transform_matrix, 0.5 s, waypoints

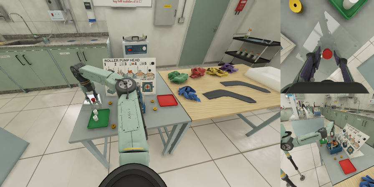R 823 255 811, -1 0 -100, -62 78 0, 41. Base. Camera 240 -15 1311, 75 -13 -65, -18 -98 0
matrix: -0.783 -0.622 -0.005 0.823 -0.622 0.783 -0.004 0.255 0.007 0.000 -1.000 0.811; gripper: 0.041
base: 0.000 0.000 0.000

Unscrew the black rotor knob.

matrix: -0.993 -0.114 -0.006 0.818 -0.114 0.993 0.000 0.240 0.006 0.000 -1.000 0.900; gripper: 0.044
